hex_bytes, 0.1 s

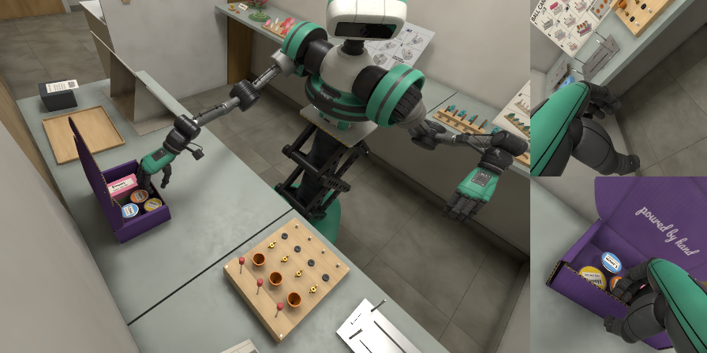R -279 693 567, -14 98 -12, -76 -18 -63, 26, tips 15 26 125, 21 68 126, 4 67 125, -13 68 121, -28 70 109. L 638 600 486, 9 99 -10, 75 0 66, 69, tips 15 -5 125, 21 -88 126, 4 -88 125, -13 -89 122, -27 -91 109. Base. Camera 1574, 8 73 68, 99 -11 0

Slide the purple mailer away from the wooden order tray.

800800800800800800C107FE82C8028007DE8088007E68008007E08008057D18008008008008008008004FD8007DC7FF80A81180080082580080081F800808828800800800800
